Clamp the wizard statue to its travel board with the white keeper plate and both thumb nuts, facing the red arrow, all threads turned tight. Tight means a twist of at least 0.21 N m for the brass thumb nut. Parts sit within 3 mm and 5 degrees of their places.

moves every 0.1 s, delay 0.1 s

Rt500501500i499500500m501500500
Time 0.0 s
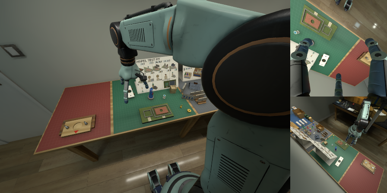C548 R484588342500600501404500471142t500418647i571541647m429541647e536516273

R502502504t500512500i490494500m510494500
R506506511500499500500
R512512523500498500500t500510499i491495499m509495499
R519519535500498500500t500507499i491495499m509495499
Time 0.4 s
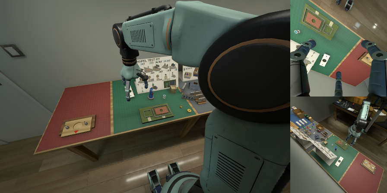C548 R486590346500600501405500470125t500429647i561535647m439535647e536517274

R524524545500497500500t500506500i490495500m510495500
R526527549500497500500t500505500i490494500m510494500
R527528550500497500500t500506500i489494500m511494500
R527527550501496500500t500507500i490494500m510494500
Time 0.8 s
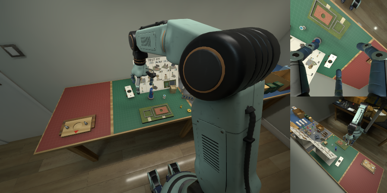C548 R496601365499600499406499466103t500437647i550529647m450529647e533523286

R526527550501496499500t500508500i490494500m510494500
R527528550501497499500t500508500i490494500m510494500
R524527545501497500500t500509500i490494500m510494500
R520524537501497500500t500509500i496497500m504497500
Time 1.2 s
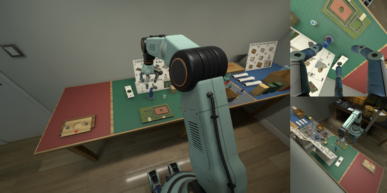C548 R508612387500600499408500461078t500446646i538522647m462522647e533535303

R514525527t500511500i496498500m504498500
R508528516i499500500m501500500
R503524507t500506499i489494497m511494497
R501513502t500505500i499499500m501499500
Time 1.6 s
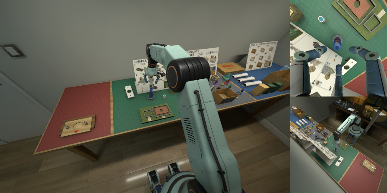C548 R513624397500600499409500459064t500458646i534520647m466520647e534547314

R500505500t500508499i491495498m509495498
R500502500t500502500i504502501m496502501
hold
Rt500498501
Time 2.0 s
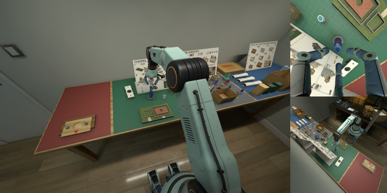C548 R513626397500600500409500459053t500464646i529517646m471517646e534548315

hold
hold
R500506500500496500500t500505500i496498500m504498500
R501514501500493500500
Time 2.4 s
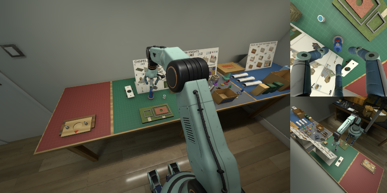C548 R513627397500600500409500458059t500462647i532519646m468519646e534548314

R501524501500494500500t500505500
R501531500t500503499i497498499m503498499
R500532500500499500500t500508498i491495498m509495498
R500533500t500502500i498499500m502499500
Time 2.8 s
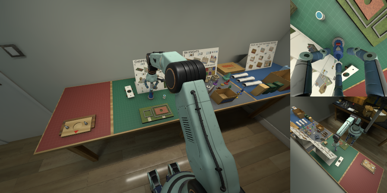C548 R513638397500600500412500452048t500468646i528516646m472516646e534550316

R500526501t500505499i495497499m505497499
R500517500t500496501i504502501m496502501
R500509499
hold
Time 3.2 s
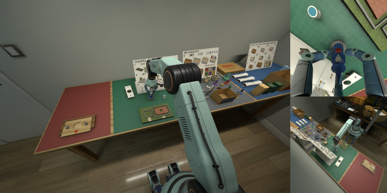C548 R513648397500600499413500451042t500471646i525514645m475514646e533554319

Ri502501501m498501501
hold
Rt500504500i497498500m504498500
Ri496498500
Rt500504500i496498500
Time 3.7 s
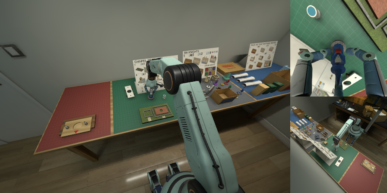C548 R513648397500600500413500451044t500470646i526515646m474515646e533554319

Rt500504500i496498500m504498500
Rt500504500i496498500m504498500
Rt500504500i496497500m504498500
Rt500504500i496497500m504498500
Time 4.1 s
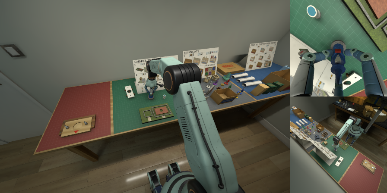C548 R513648397500600500413500451034t500475646i522513646m479513646e533554319

Rt500504500i496497500m504498500
Rt500504500i496498500m504498500
Rt500499500i496498500m504497500
Ri500500499m504497500
Rt500504498i495497497m504497498
